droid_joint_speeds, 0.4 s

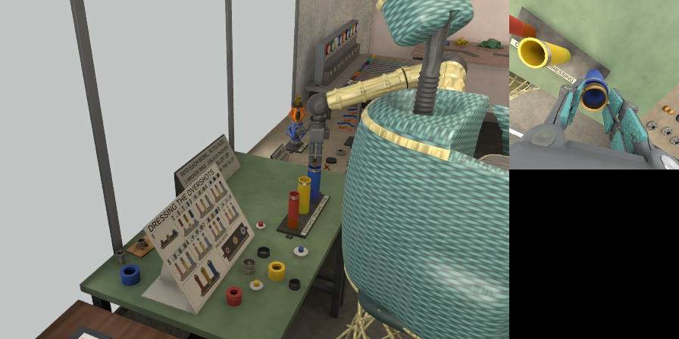R joints 127 79 36 117 -92 -72 5, 580 -500 193, 0 -1 -100, 50 -87 0, 42. Torso joints 831. Base. Camera -237 1031 1064, 52 -71 -47, -81 -59 0

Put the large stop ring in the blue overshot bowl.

[-0.03, -0.02, -0.02, -0.01, -0.02, 0.05, 0.01, 0.66, 0.000, 0.000, 0.000, 0.000]
